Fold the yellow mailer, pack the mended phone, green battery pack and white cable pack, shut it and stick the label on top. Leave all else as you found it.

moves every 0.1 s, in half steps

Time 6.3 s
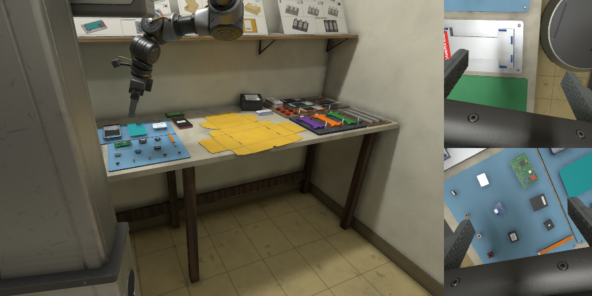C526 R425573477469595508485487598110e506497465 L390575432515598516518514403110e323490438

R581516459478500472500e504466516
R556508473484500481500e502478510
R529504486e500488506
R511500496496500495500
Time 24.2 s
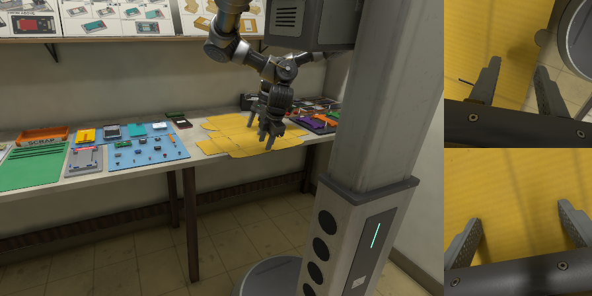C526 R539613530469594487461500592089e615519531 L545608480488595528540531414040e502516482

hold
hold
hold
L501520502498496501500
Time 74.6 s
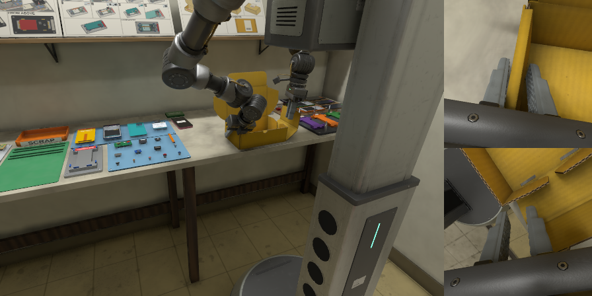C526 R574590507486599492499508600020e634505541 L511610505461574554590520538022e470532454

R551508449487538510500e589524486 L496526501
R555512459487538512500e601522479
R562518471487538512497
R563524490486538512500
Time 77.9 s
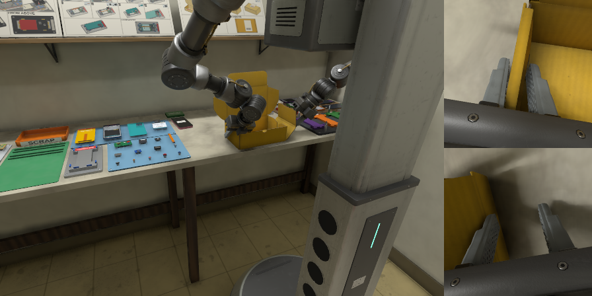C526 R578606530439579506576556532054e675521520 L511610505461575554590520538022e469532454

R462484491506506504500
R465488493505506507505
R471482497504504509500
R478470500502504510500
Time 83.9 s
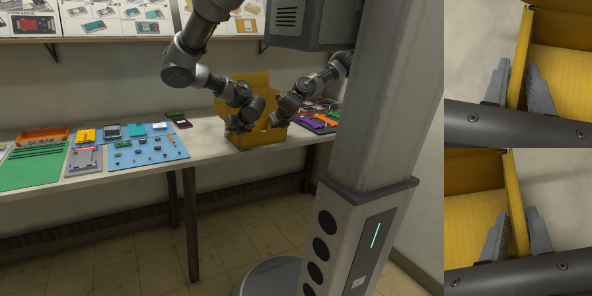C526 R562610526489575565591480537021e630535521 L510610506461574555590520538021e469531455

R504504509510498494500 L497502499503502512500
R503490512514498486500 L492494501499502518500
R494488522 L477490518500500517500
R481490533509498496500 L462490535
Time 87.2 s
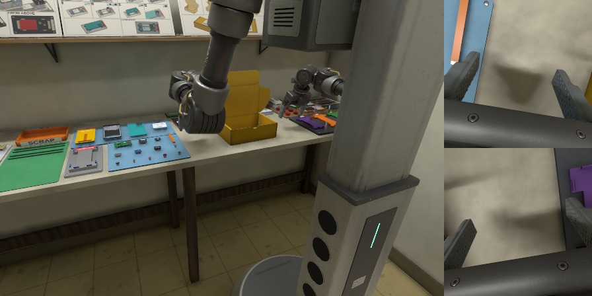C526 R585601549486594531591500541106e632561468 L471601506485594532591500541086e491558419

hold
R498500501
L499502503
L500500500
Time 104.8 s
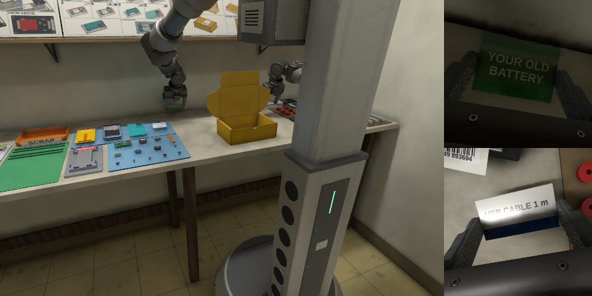C526 R564601591486594531591500541086e615559512 L439602587480585549593500538091e447520493

hold
R501498497
R500498496
hold
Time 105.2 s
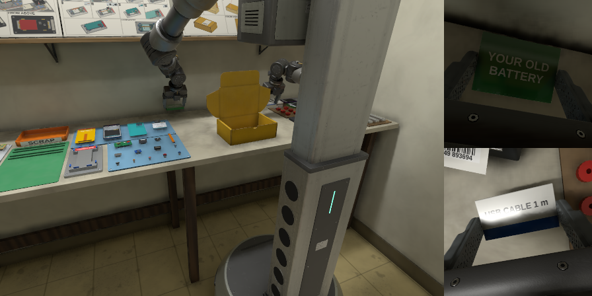C526 R564600591486594531591500541086e615559511 L439602587480585549593500538091e447520493

hold
hold
B499500500
B491500500
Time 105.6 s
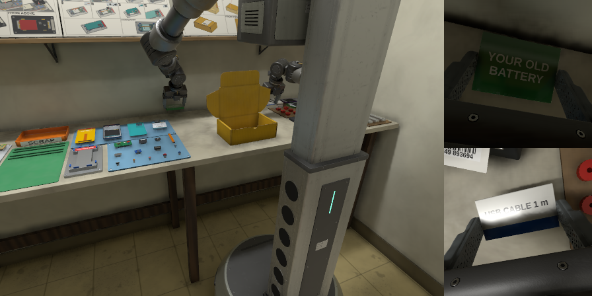C526 R564601591486594531591500541086e615559511 L439602587480585549593500538091e447520493

B476500500
R500496496501500502500 B460500500
B451500500
B449500501
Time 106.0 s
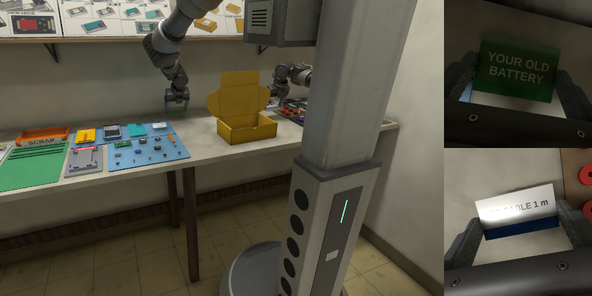C526 R570601578486594531591500541086e620559498 L444603574480585549593500538091e453520480

R503496497 B455500501
B468500500
B485500500
hold
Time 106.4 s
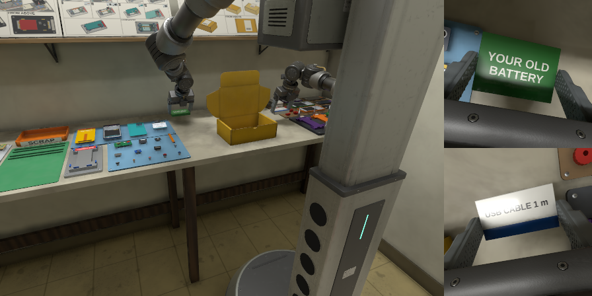C526 R576600564485594531591500541086e626559485 L450602560480585549593500538091e458521467

hold
hold
hold
hold
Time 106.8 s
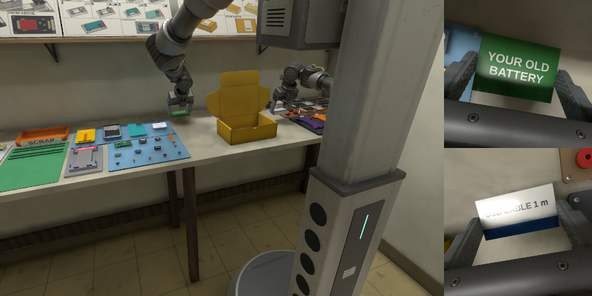C526 R575600565486594531591500542086e626559486 L450602561480585549593500538091e458520467

hold
hold
hold
Le506512493
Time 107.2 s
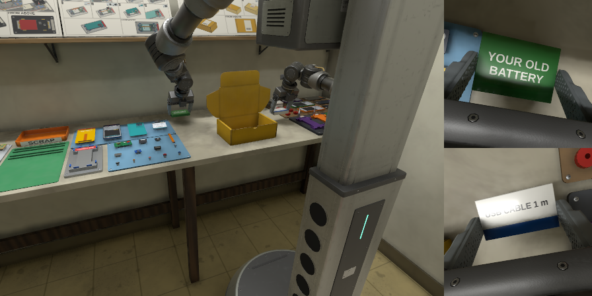C526 R575601566486594531591500541086e626559486 L450603561480585549593500538091e458520467

Le512526487
Le517534483
Le519534482
Le521534483
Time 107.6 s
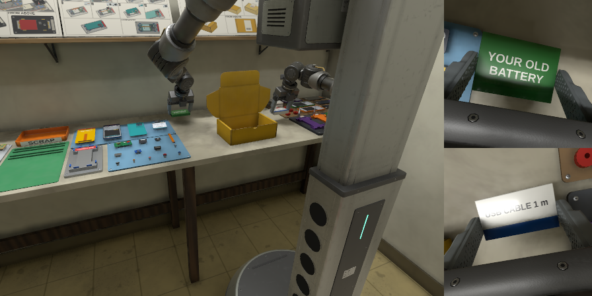C526 R575600565486594531591500541086e626559486 L450602561480585549593500538091e461526464

Le524532484
Le527532487
Le530530488
Le530530490
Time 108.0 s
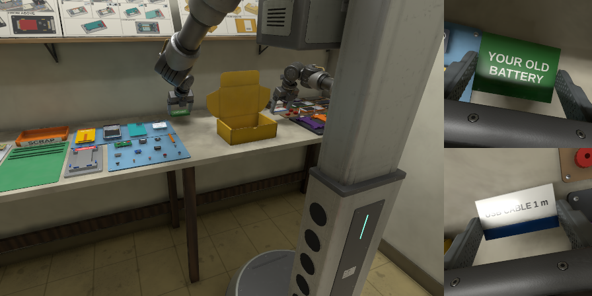C526 R575600565486594531591500541086e626559486 L450602561480585549593500538091e466532462

L501498493e527532483
L514490460e512548444
L524480419
L532474392
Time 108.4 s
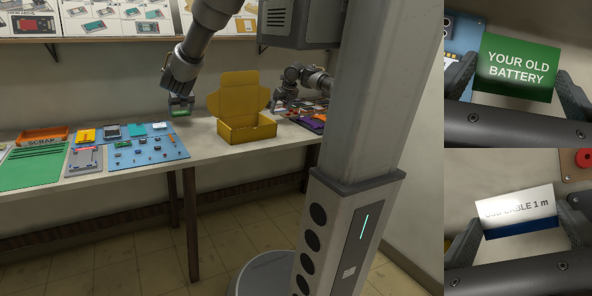C526 R575601566486594531591500542086e626559486 L452601554480585549593500538091e469541451

L538474390
L543480392500498500500
L546484395
L547484397
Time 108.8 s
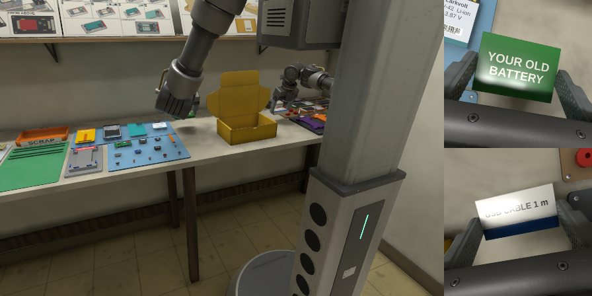C526 R575600565486594531591500541086e626559486 L460596532479585549592500539091e470550430

L548484394
L550484394e526522408
L553484395500498500500e528518409
L562484402e527512412
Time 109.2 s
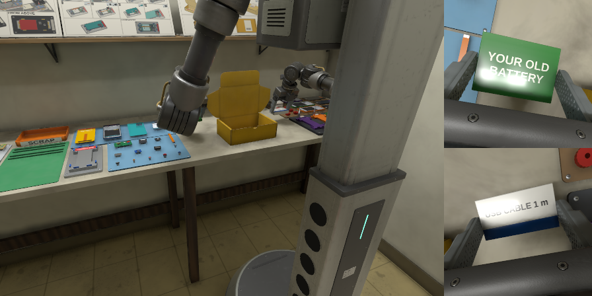C526 R575600565486594531591500542086e625559486 L469592512479585549592500539091e475555411

L571486413e512502422
L586488440e464480454
L597492468e418462505
L605498499499500498500e414460565
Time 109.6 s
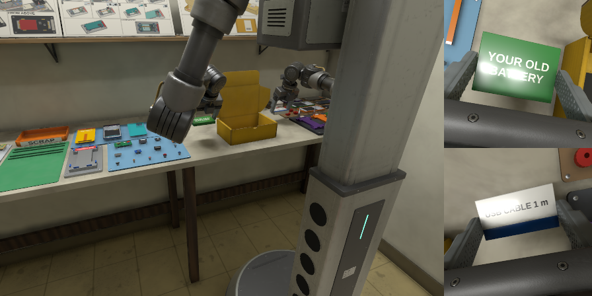C526 R575600565486594531591500541086e626559486 L485589499478585549592501540091e469552402

L608504523
L610506542499500498500
L612508548
L608506549
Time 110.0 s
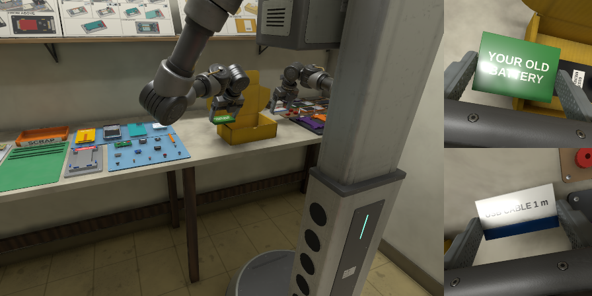C526 R575601565486594531591500541086e626559486 L506590506478585549591500540091e465549423

L606506550
L605504553500498500500
L600506550
L572528536
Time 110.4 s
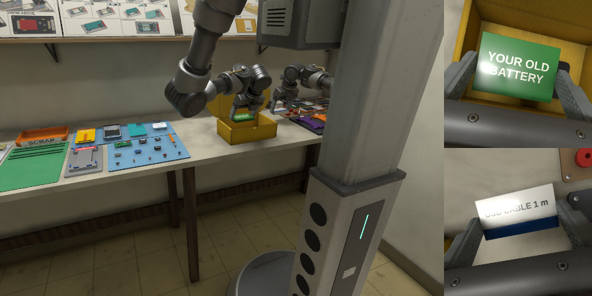C526 R575600565486594531591500542086e626559486 L527591516478585548591501541091e478550442

L535556516
L505578502
L497580497
L497562497
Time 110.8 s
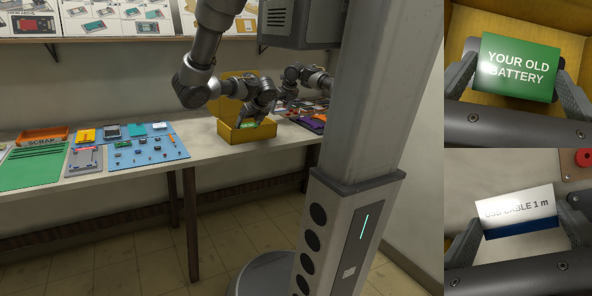C526 R575600565486594531591500542086e626559486 L531605518477585548591501541091e479546451

L499536498
L500516500
L499508498500500500512
L497508499
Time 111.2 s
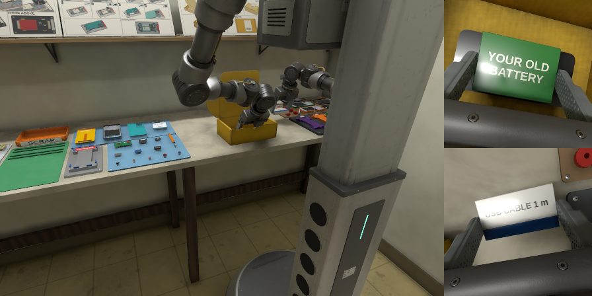C526 R575600565486594531591500541086e626559486 L531609518478585548591500541091e479545453

hold
hold
hold
hold
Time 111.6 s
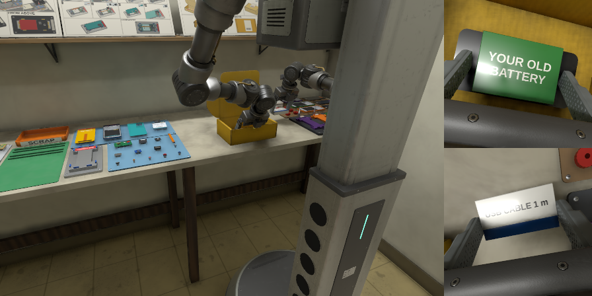C526 R575601565486594531591500541086e626559486 L531610518478585548591500541103e479545453

hold
hold
hold
L502480499
R503496492 L502458499
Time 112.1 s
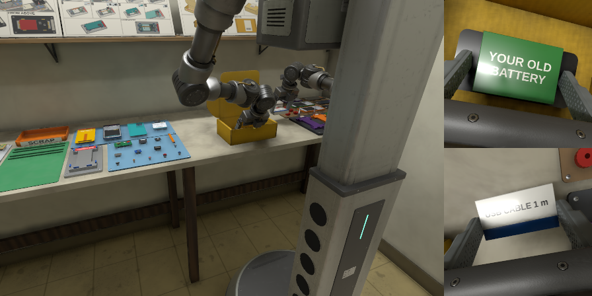C526 R575600565486594531591500541086e626559486 L531609518478585548591500541103e479545453

R519482460 L503430497
R532466425 L498414490
R537458399 L473414476
R523456392 L443428465500502500496
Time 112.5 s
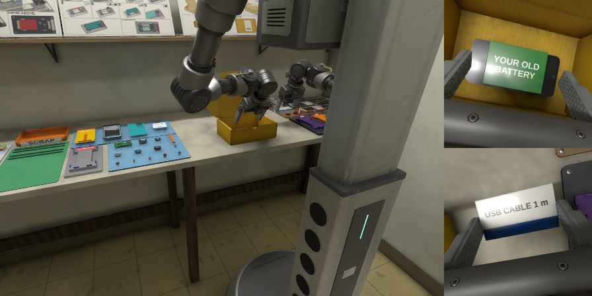C526 R580595553485594531591501542086e625561472 L530594516478585548591500541103e479549445

R487466398 L430454466504516500500
R445476410 L436472474509530501492
R413490429 L441484481512538502500
R398500444 L446488483510540503496
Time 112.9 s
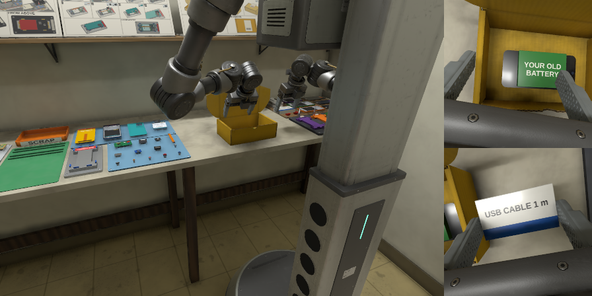C526 R572590535486594532591500541086e630562466 L517587510487582555597499525095e466548431

R390504451498500501500 L445488481509540501500e399442463
R388504452 L446486478509540501497e395428469
R386504453 L445484477511540500500e401422458
R384504454 L447486474511542500496
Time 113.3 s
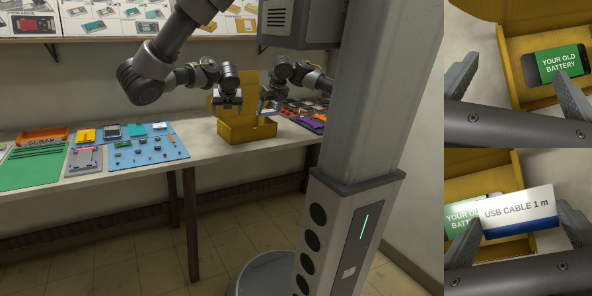C526 R551590526486594531591500541086e625560479 L507584506502579562600499498088e446535424

R385504455 L447484476511540500500
R396508460 L448484484511538500490
R431528472 L451476517516530496500
R471552488 L453466555522520491490
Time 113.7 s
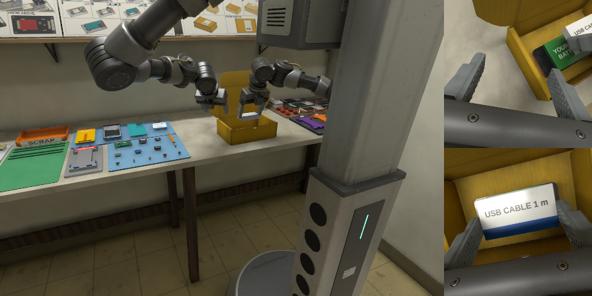C526 R531592518486594531591500541086e612557488 L496581504519573566596500473074e435523413

R497566499 L458456579526514490500
R503566503 L463458579526512490500
R503550503 L475472551517508493500
R502532499 L487488520
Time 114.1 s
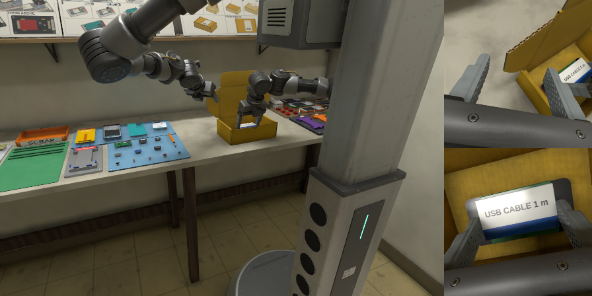C526 R531605518486594531591500541086e614555493 L489574518529561574593499464064e432519414

R500514500
R501506497500500500513
R502506499
R502508499
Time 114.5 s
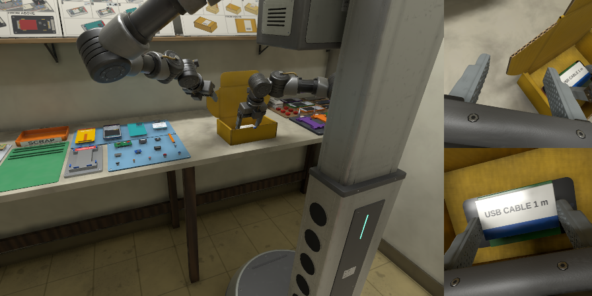C526 R531606518486594531591500541093e615555494 L489573518529560574593499464064e432519414

hold
hold
hold
hold
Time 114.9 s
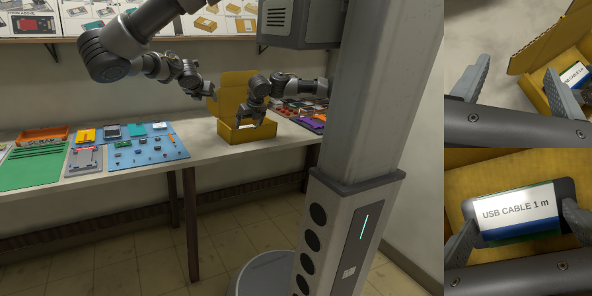C526 R531607518486594531591500541099e615555494 L488573518529560574593499464064e432519414

R500480500
R500460500
R500442496
R507438495
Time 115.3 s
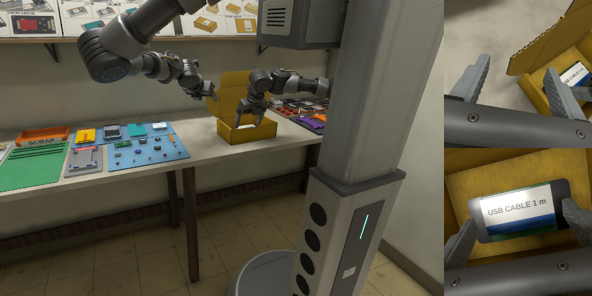C526 R531600518486594531591500541099e614556491 L488573518529560574593499464064e432519414

R532434504e502516452
R564438520503498501496
R588454536509490505500
R594472542517480510491 L503498501
